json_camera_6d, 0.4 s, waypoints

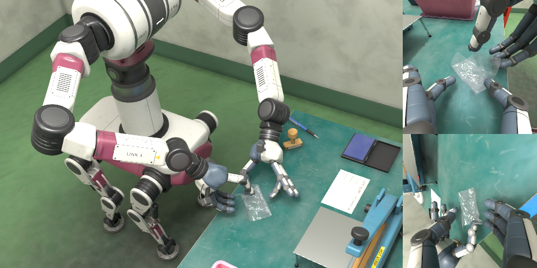R 106 175 1555, 73 52 45, -69 49 54, 55, tips 0 -37 145, 23 35 147, 0 35 147, -23 35 146. L 167 164 1597, -19 97 -12, -90 -12 41, 53, tips 0 36 145, 23 -98 133, 0 -35 147, -23 -102 130. Camera 1268, -12 -71 -69
{"right": {"position": [0.106, 0.175, 1.555], "rotation": [-0.066, 0.701, -0.710, -0.685, 0.485, 0.543], "gripper": 0.055, "thumb": [0.000, -0.037, 0.145], "index": [0.023, 0.035, 0.147], "middle": [0.000, 0.035, 0.147], "ring": [-0.023, 0.035, 0.146]}, "left": {"position": [0.167, 0.164, 1.597], "rotation": [-0.386, -0.188, -0.903, -0.903, -0.122, 0.412], "gripper": 0.053, "thumb": [0.000, 0.036, 0.145], "index": [0.023, -0.098, 0.133], "middle": [0.000, -0.035, 0.147], "ring": [-0.023, -0.102, 0.130]}}

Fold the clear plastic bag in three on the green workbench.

{"right": {"position": [0.109, 0.174, 1.556], "rotation": [-0.066, 0.702, -0.710, -0.686, 0.484, 0.543], "gripper": 0.054, "thumb": [0.000, -0.037, 0.145], "index": [0.023, 0.035, 0.146], "middle": [0.000, 0.034, 0.147], "ring": [-0.023, 0.035, 0.146]}, "left": {"position": [0.167, 0.164, 1.598], "rotation": [-0.386, -0.188, -0.903, -0.903, -0.122, 0.412], "gripper": 0.053, "thumb": [0.000, 0.036, 0.145], "index": [0.023, -0.103, 0.129], "middle": [0.000, -0.035, 0.147], "ring": [-0.023, -0.103, 0.129]}}
